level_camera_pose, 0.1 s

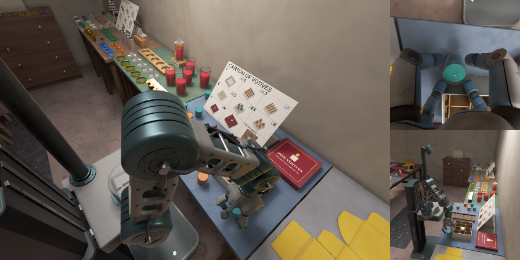R 171 630 217, 0 100 0, 6 0 100, 56, tips 0 -38 157, 37 0 157, 0 37 157, -37 0 158. Base. Camera 694, 3 73 68, 100 -4 0
R543657304500600500506500600056t500500500i500500500m500500500r500500500 B500500500

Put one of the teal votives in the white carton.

R543657304500600500506500600047t500508500i492500500m500495500r505500500
